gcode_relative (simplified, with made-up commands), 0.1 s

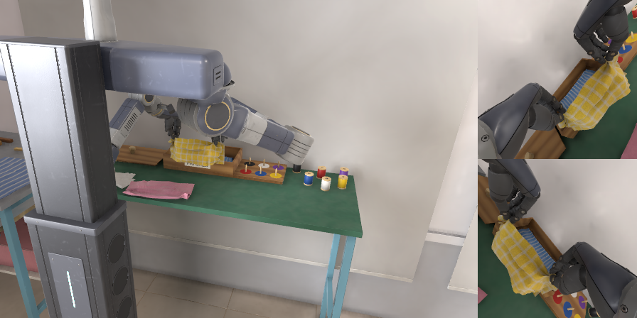R 553 -92 163, 17 0 -98, 92 35 16, 0, tips 15 36 123, 22 48 125, 5 46 125, -12 47 121, -28 49 109. L 550 75 163, 17 0 -98, -93 34 -16, 0, tips 15 -42 124, 24 -49 125, 5 -46 124, -13 -47 122, -27 -49 109. Base. Camera -643 -456 631, 89 20 -40, 24 -97 4

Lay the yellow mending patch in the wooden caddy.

T1 G91 G1 X7.2 Y-0.1 Z-3.1 A0.0 B-0.2 C0.0 S0.0
T2 G91 G1 X7.6 Y0.1 Z-3.0 A0.1 B-0.1 C0.0 S0.0
